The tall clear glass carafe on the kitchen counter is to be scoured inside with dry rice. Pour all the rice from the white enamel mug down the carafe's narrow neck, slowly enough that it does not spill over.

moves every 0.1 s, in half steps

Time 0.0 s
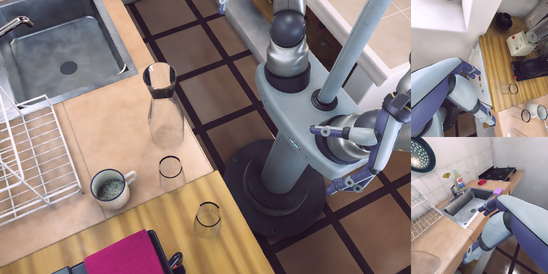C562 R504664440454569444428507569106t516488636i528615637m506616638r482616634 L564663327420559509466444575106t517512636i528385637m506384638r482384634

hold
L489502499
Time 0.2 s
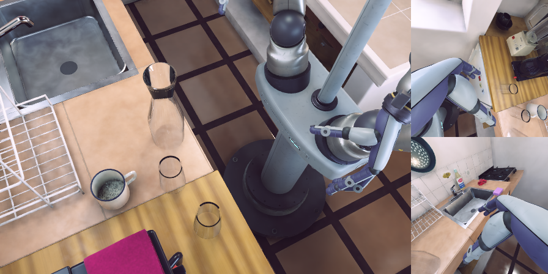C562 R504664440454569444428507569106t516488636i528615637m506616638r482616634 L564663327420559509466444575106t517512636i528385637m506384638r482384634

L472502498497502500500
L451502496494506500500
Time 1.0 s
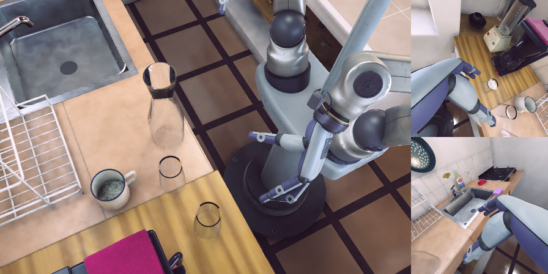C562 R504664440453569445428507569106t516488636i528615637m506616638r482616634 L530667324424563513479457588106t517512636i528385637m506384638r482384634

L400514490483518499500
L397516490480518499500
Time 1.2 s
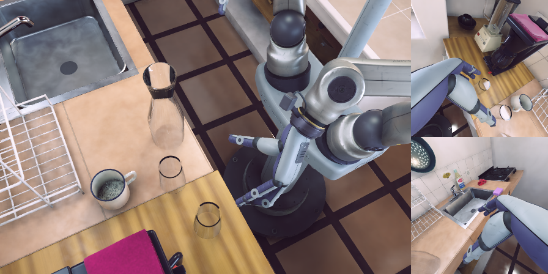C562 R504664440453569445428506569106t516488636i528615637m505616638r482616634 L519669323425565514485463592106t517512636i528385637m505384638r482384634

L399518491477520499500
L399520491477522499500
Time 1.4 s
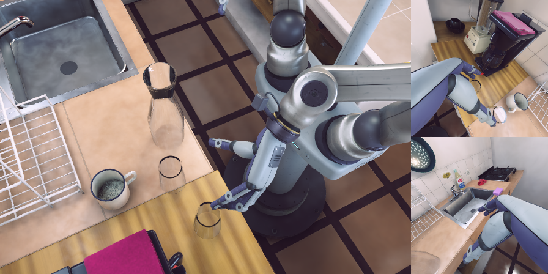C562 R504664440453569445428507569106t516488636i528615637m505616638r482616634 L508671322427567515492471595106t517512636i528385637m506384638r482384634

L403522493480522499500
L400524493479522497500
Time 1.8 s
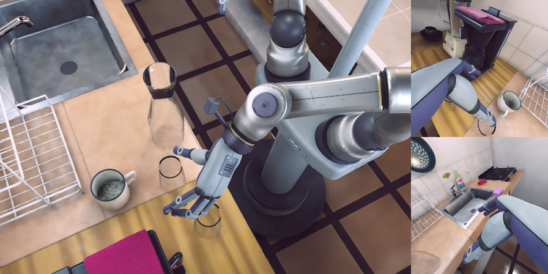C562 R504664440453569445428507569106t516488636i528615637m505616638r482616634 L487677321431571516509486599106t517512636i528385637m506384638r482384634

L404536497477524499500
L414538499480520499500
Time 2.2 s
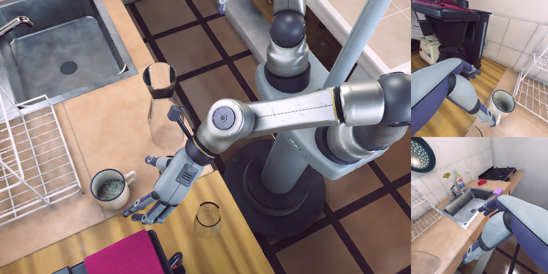C562 R504664440454569444428507569106t516488636i528615637m506616638r482616634 L469686320435574516523498597106t517512636i528385637m505384638r482384634

L461526505496504501500
L479514503
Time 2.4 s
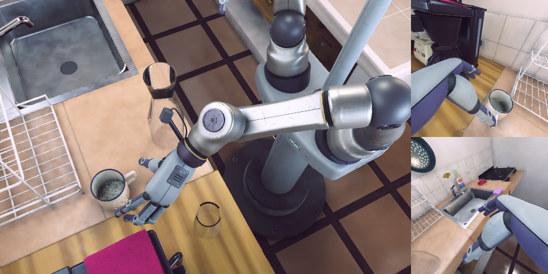C562 R504664440454569444428507569106t516488636i528615637m506616638r482616634 L466689321435575516524499597106t517512636i528385637m505384638r482384634

L493506501499500501500
hold
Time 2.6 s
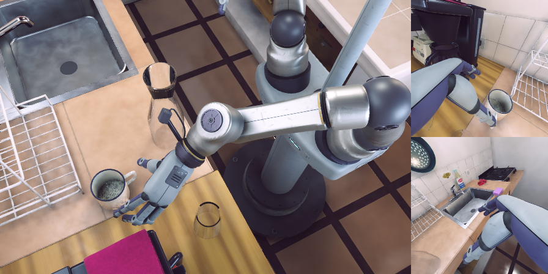C562 R504664440454569444428507569106t516488636i528615637m506616638r482616634 L465689321435574516524500597106t517512636i528385637m505384638r482384634

hold
L499502501
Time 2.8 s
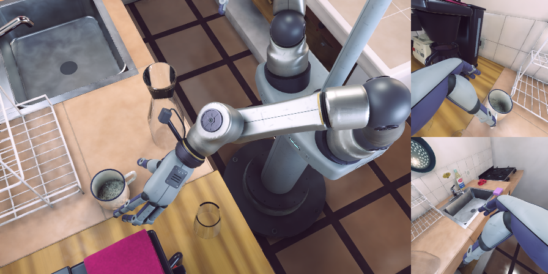C562 R504664440454569444428507569106t516488636i528615637m505616638r482616634 L465689321435574516524500597106t517512636i528385637m506384638r482384634

L488512505500502497500
L477524510499506496500
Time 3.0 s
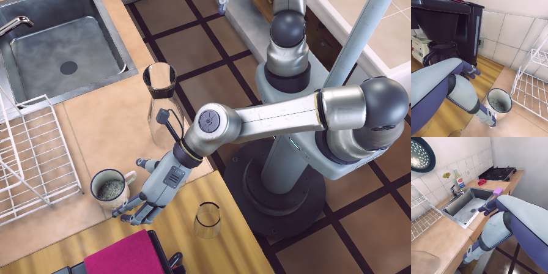C562 R504664440454569444428507569106t516488636i528615637m505616638r482616634 L464691322436575517525500597106t517512636i528385637m506384638r482384634

L462536515498510494500
L455542516499514493500t500498501i500503501m500503500r500503500
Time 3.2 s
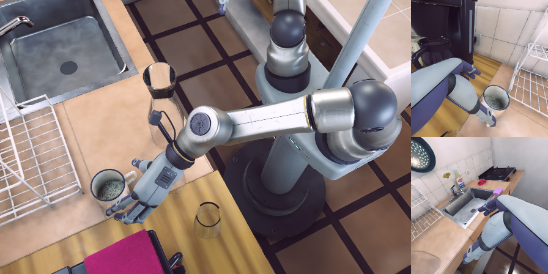C562 R504664440454569444428507569106t516488636i528615637m505616638r482616634 L459696324439577519529500596106t517512636i528385637m505384638r482384634

L454544517499512493500t500495501i500505501m500505500r500505500
L457542514499506496500t500496501m500505500r500505500
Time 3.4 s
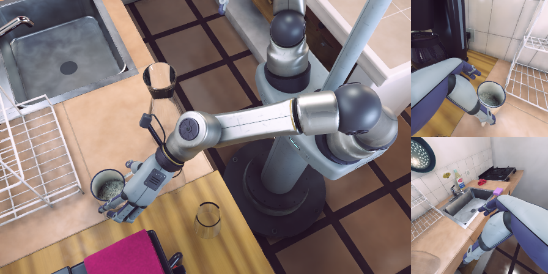C562 R504664440454569444428507569106t516488636i528615637m505616638r482616634 L455701325442579521533499594103t517508637i528389638m505388638r483388634

L462538515499502499500t500494500i500504500m500505500r500505500
L467534511t500498500i500501500m500501500r500504500
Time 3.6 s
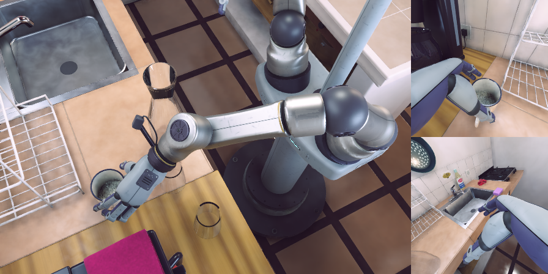C562 R504664440454569444428507569106t516488636i528615637m506616638r482616634 L451705327442579521534500594098t517505637i528391638m505391638r483391634

L471526510t500490502i500504501m500503500
L477520507t500499500i500501500
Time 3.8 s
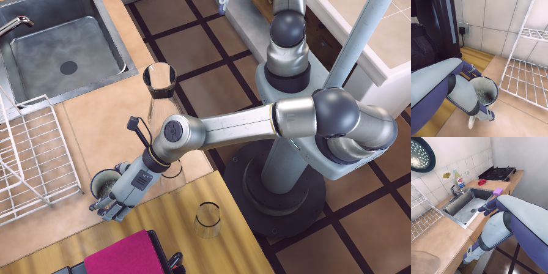C562 R504664440454569444428507569106t516488636i528615637m505616638r482616634 L448708328442579521534500594093t517501638i528393639m505392638r483392634

L488512505t500494500i500503500
Lt500486501i500507501m500504500
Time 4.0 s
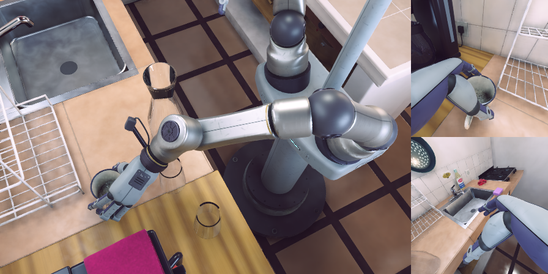C562 R504664440454569444428507569106t516488636i528615637m505616638r482616634 L447708328442579521533500594089t517499638i527394639m505393638r483392634

Lt500503499i500500499m500501500
L500500500i500498499m500499500
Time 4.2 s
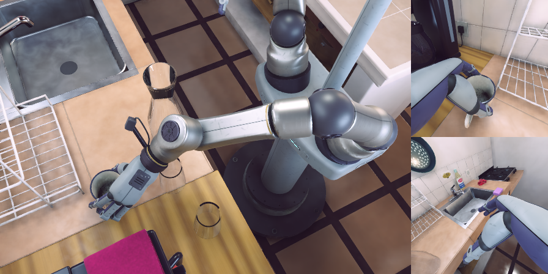C562 R504664440454569444428507569106t516488636i528615637m506616638r482616634 L447708328442579521533500594086t517498638i527396639m505394638r483392634

Lt499510498
Lt500499500i500502500m500504500r500503500
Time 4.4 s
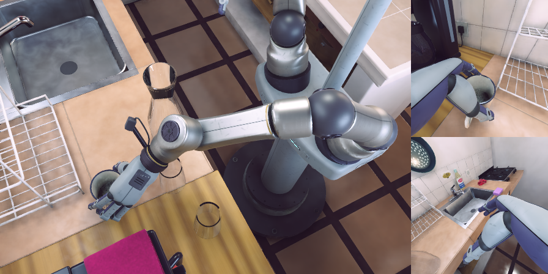C562 R504664440454569444428507569106t516488636i528615637m505616638r482616634 L447708328442579521533500594093t517503637i528394638m505393638r483393634

Lt500494500i500505500r500505500
Lm500505500r500505500
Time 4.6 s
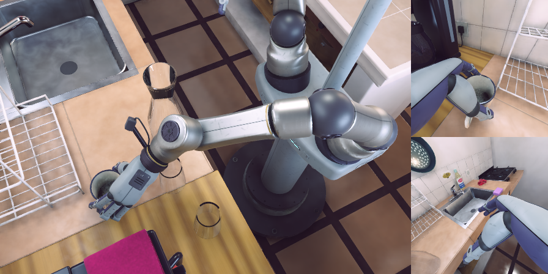C562 R504664440454569444428507569106t516488636i528615637m505616638r482616634 L447708328442579521533500594084t517498637i527398638m505397638r483396634

Lt500495500i500505500m500505500r500505500
Lt500495500i500505500m500505500r500505500
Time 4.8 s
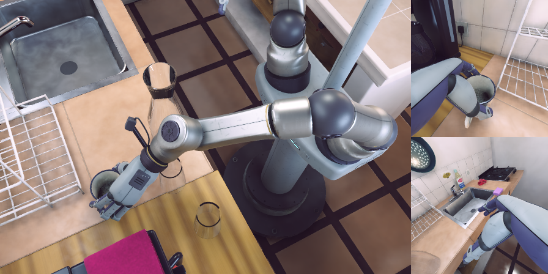C562 R504664440454569444428507569106t516488636i528615637m506616638r482616634 L447708328442579521533500594079t517496637i527400638m505400638r484399634

Lt500495500i500505500m500505500r500505500
Lt500495500i500505500m500505500r500505500
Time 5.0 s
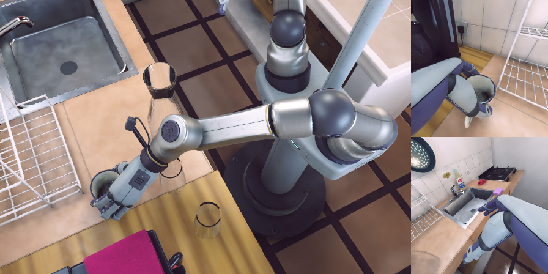C562 R504664440454569444428507569106t516488636i528615637m505616638r482616634 L447708328442579521533500594074t517493637i527404638m506403638r484402634

Lt500501500i500505500m500505500r500505500
Li500505500m500499500r500505500
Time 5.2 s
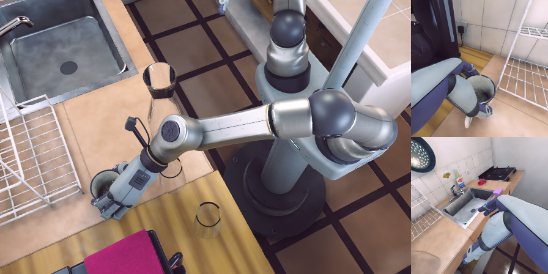C562 R504664440454569444428507569106t516488636i528615637m506616638r482616634 L447708328442579521533500594072t517494637i526407638m506404638r484405634

Li500505500m500499500r500505500
Lt500499500i500501500m500501500r500505500
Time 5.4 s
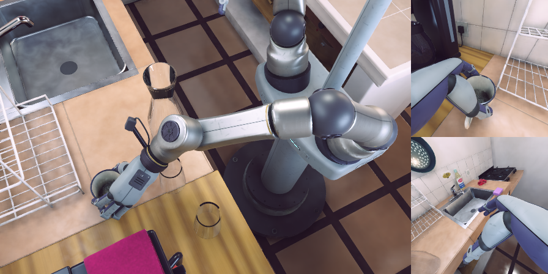C562 R504664440454569444428507569106t516488636i528615637m505616638r482616634 L447708328442579521533500594073t517495637i526408638m505403638r485408634

Lt500487500i500505500m500505500
Lt501477499i499510499m500508499
Lt501471498i499514499m500508499r500504500
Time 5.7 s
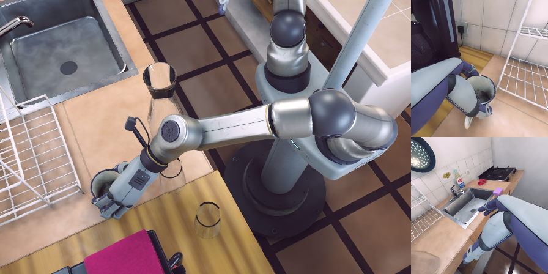C562 R504664440454569444428507569106t516488636i528615637m505616638r482616634 L447709328442579521533500594069t517492637i526409638m506406638r485409634

Li499514499
Lt501472496i499516498m500510498
hold
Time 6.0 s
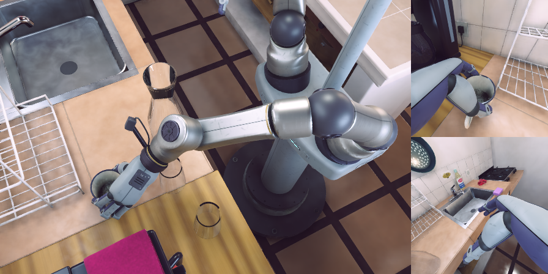C562 R504664440454569444428507569106t516488636i528615637m505616638r482616634 L447708328442579521533500594068t517492637i526409638m506406638r485409634

hold
Lt500472497
L500496500
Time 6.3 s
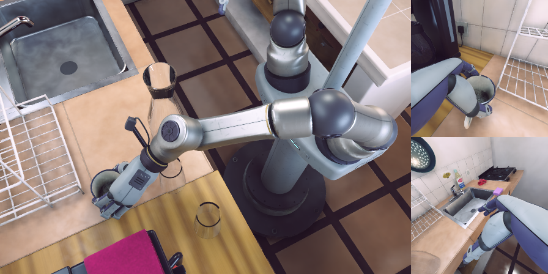C562 R504664440454569444428507569106t516488636i528615637m506616638r482616634 L447709328442579521533500594068t517492637i526410638m506406638r485409634

L501480501
L504456502
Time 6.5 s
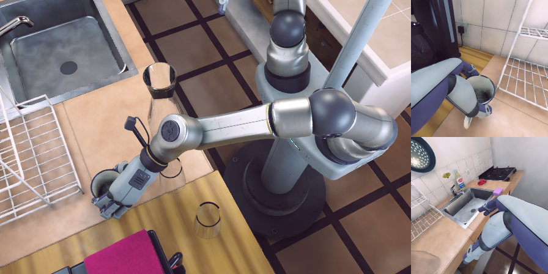C562 R504664440454569444428507569106t516488636i528615637m505616638r482616634 L447707328442579521533500594068t516492637i526410638m506406638r485409634

L510432505500504500500
L517414507500506500500
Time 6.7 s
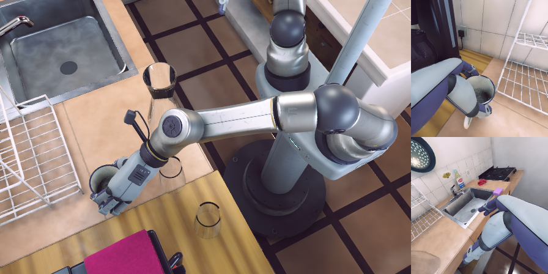C562 R504664440454569444428507569106t516488636i528615637m505616638r482616634 L448700329442579522535500594068t516492637i526410638m505406638r485409634

L526404511500508500500
L535402515500512500500
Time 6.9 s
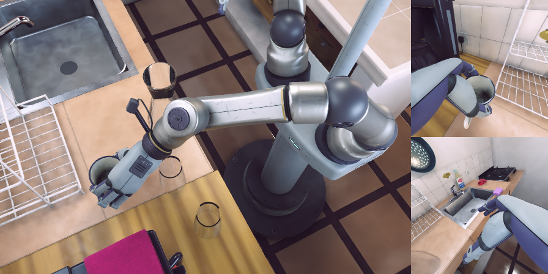C562 R504664440454569444428507569106t516488636i528615637m506616638r482616634 L449692330443579523536500593068t516492637i526410638m505406638r485409634

L543402518500516500500
L550404520499518499500
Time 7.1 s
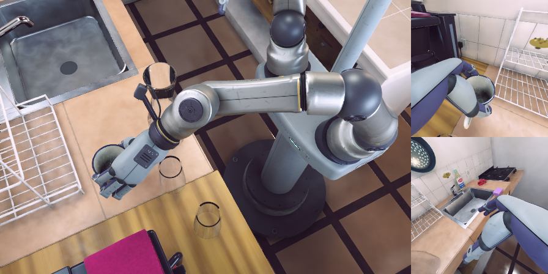C562 R504664440454569444428507569106t516488636i528615637m505616638r482616634 L455679332444578527543500590068t516492637i526410638m505406638r485409634

L554410522497518500500
L557414522494520500500
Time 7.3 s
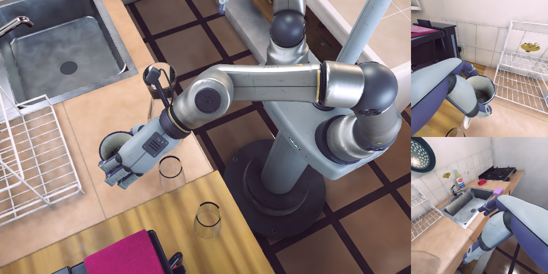C562 R504664440454569444428507569106t516488636i528615637m505616638r482616634 L461669335446579530549500587068t516492637i526410638m505406638r485409634

L558420523483520499500
L558428526475520498500
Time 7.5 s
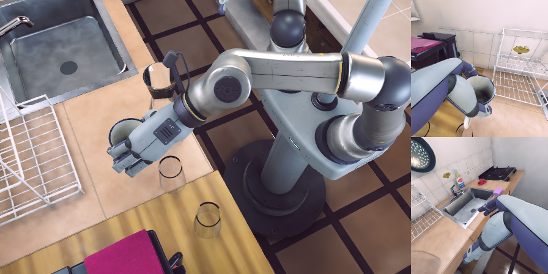C562 R504664440454569444428507569106t516488636i528615637m505616638r482616634 L467660337448580529555505583068t516492637i526410638m506406638r485409634

L555440526470518497500
L551450524468518497500
